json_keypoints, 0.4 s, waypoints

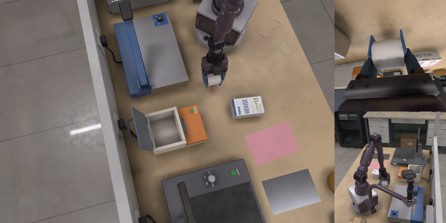R 261 91 875, 25 23 -94, -67 74 0, 64. Camera 747 158 1879, -25 -15 -96, -50 86 -1
{"arm": {"points": [230.6, 62.9, 987.9, 288.9, 59.5, 875.0, 233.0, 121.7, 875.3]}}

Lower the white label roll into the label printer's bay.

{"arm": {"points": [294.3, 75.6, 1082.1, 343.3, 51.4, 969.1, 323.5, 122.3, 969.3]}}
